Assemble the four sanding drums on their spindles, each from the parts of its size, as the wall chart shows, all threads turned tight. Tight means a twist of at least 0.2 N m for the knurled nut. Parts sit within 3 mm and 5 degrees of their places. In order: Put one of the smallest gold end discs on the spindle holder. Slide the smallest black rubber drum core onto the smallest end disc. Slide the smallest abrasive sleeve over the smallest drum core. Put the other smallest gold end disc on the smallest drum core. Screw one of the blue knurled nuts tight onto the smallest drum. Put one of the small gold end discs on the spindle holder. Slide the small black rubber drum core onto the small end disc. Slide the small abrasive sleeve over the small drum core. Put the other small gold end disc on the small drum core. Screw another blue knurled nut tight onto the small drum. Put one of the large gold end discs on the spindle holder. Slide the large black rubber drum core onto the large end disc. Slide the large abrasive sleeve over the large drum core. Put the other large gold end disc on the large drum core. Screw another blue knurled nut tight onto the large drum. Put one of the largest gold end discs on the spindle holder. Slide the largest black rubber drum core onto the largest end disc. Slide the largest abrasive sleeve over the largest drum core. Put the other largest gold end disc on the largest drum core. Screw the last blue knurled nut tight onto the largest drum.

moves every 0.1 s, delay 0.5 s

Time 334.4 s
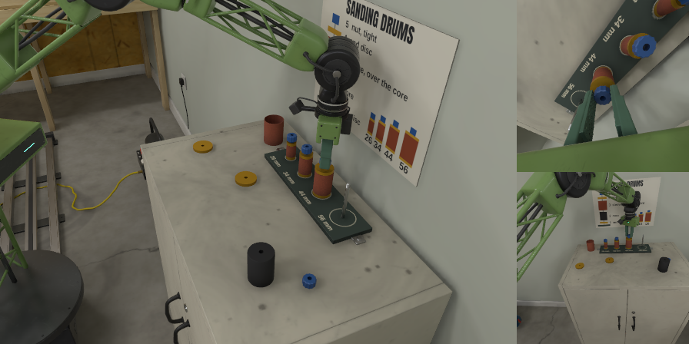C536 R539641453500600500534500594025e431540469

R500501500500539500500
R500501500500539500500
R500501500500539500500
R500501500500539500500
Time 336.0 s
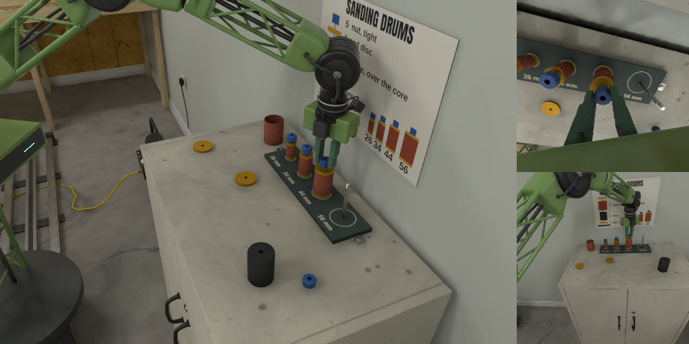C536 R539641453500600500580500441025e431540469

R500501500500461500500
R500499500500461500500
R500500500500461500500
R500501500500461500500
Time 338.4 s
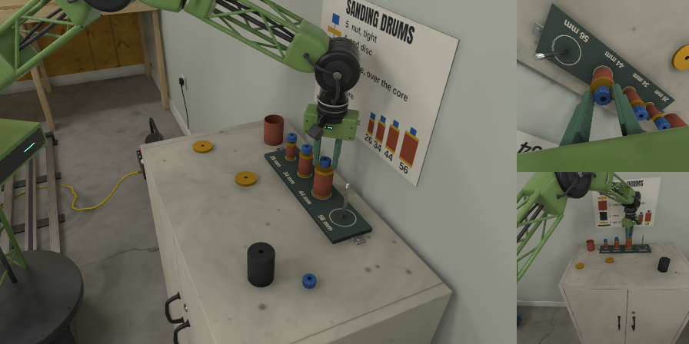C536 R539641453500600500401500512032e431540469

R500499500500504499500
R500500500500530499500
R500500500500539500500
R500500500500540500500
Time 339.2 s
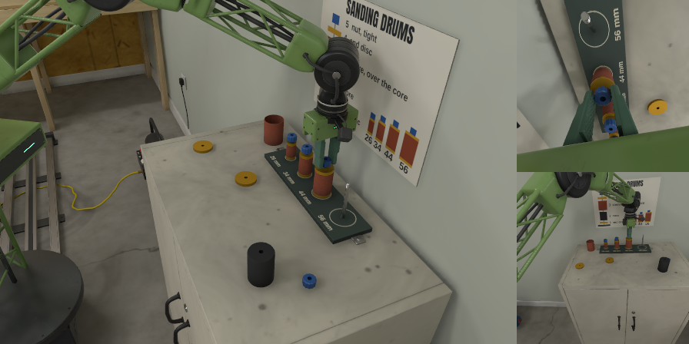C536 R539642453500600500406500466026e431540469

R500500500500540500500
R500500500500539500500
R500500500500539500500
R500500500500539500500
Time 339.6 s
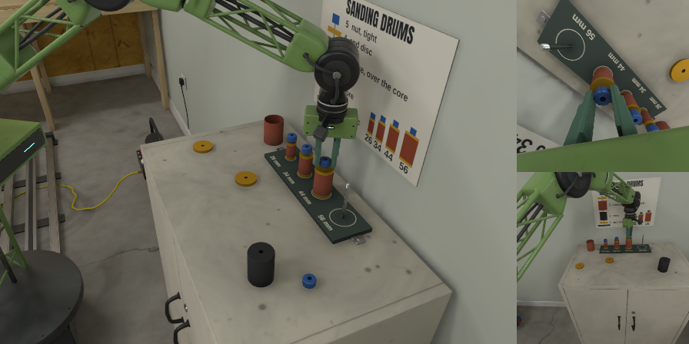C536 R539642453500600500404500526025e431540469

R500500500500539500500
R500500500500539500500
R500500500500539500500
R501500500500540500500
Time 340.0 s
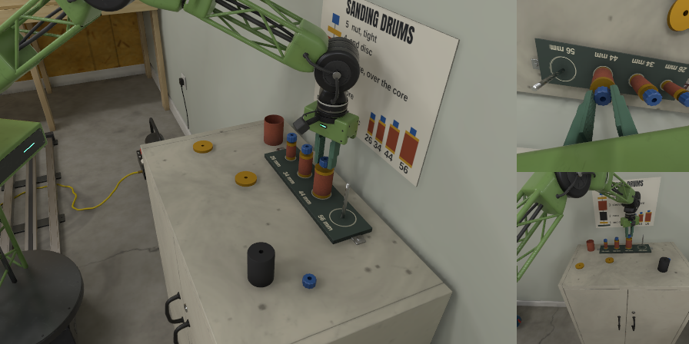C536 R539642453500600500436500577025e431540469

R501500500500540500500
R501500500500539500500
R500500500500539500500
R500500500500539500500
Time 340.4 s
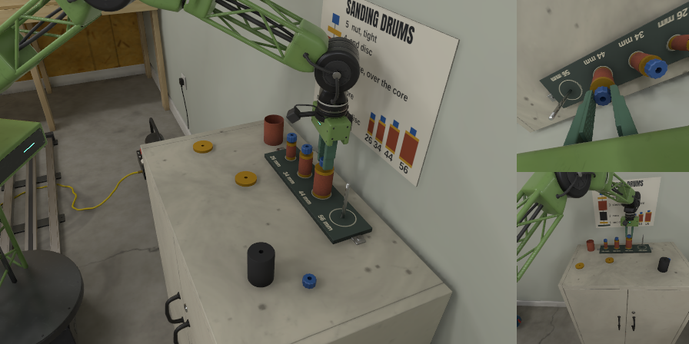C536 R539642453500600500492500600025e431540469

R500500500500539500500
R500500500500540500500
R500500500500540500500
R500500500500539500500
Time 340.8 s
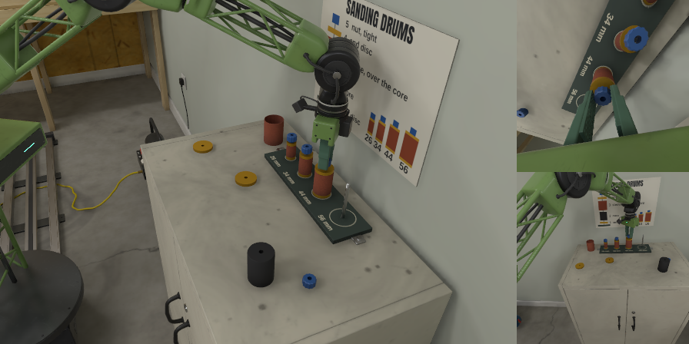C536 R539642453500600500551500586025e431540469

R500500500500539500500
R500500500500539500500
R500500500500539500500
R500500500500539500500
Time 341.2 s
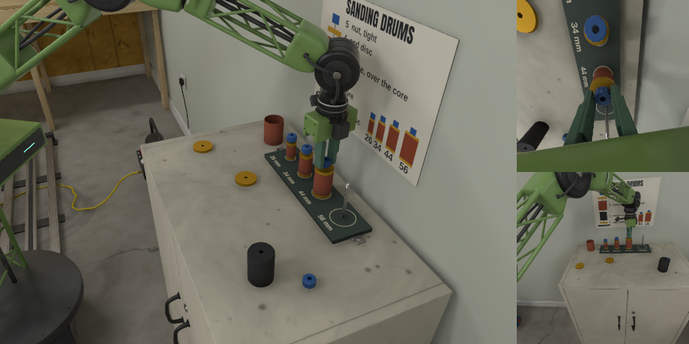C536 R539642453500600500591500541025e431540469

R500500500500539500500
R500500500500529500500
R500500500500513500500
hold
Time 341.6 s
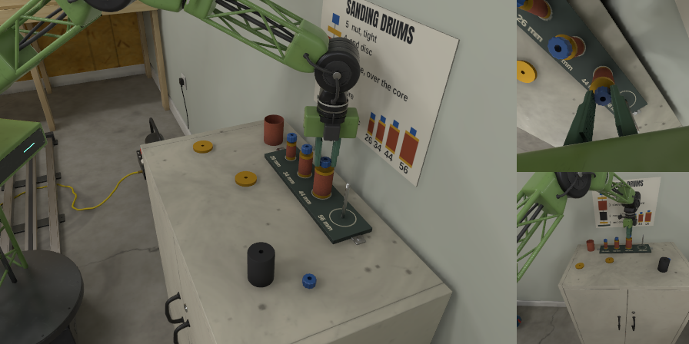C536 R539642453500600500598500482025e431540469

hold
R500500500500483500510
R500500500500466500507
R500500500500461500500
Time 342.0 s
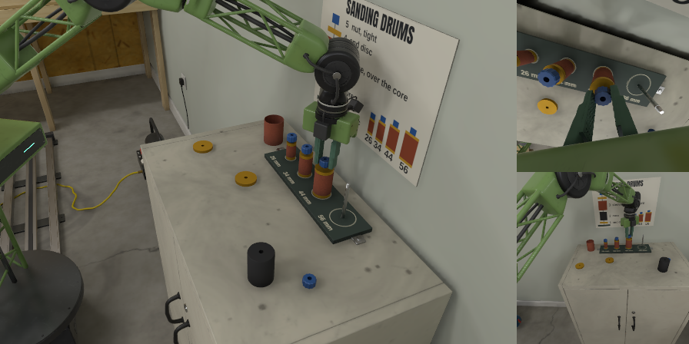C536 R539642453500600500579500438025e431540469

R500500500500460500500
R500500500500460500500
R500500500500461500500
R500500500500461500500
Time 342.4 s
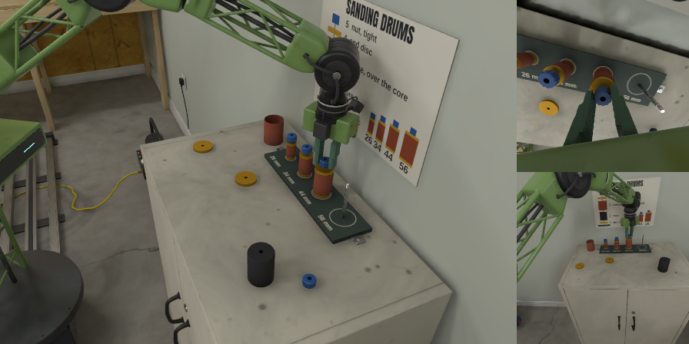C536 R539642453500600500588500453030e431540469

R500500500500461500500
R500500500500461500500
R500500500500461500500
R500500500500461500500
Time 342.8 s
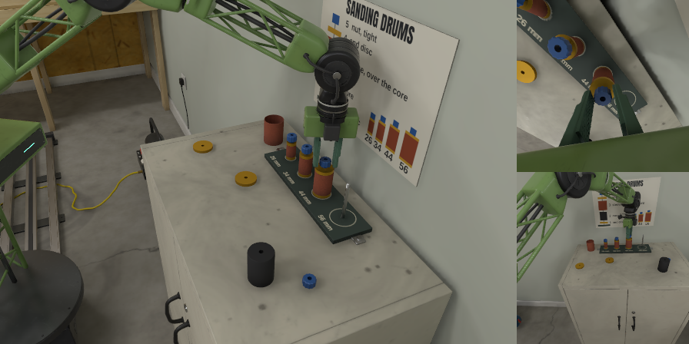C536 R539642453500600500599500512032e431540469

R500500500500461500500
R500500500500460500500
R500500500500460500500
R500500500500461500500
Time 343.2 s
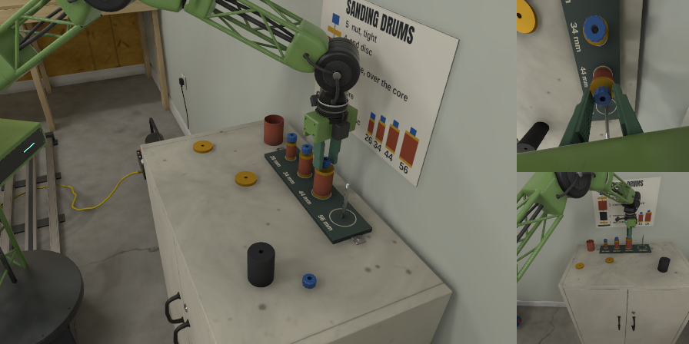C536 R539642453500600500575500567032e431540469

R500500500500461500500
R500500500500461500500
R500500500500461500500
R500500500500461500500
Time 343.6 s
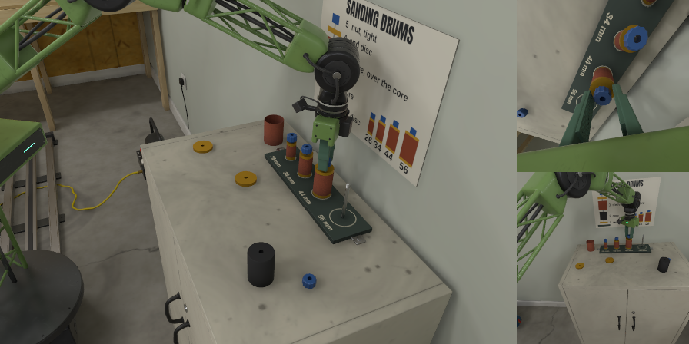C536 R539642453500600500522500597032e431540469

R500500500500461500500
R500500500500461500500
R500500500500461500500
R500500500500460500500
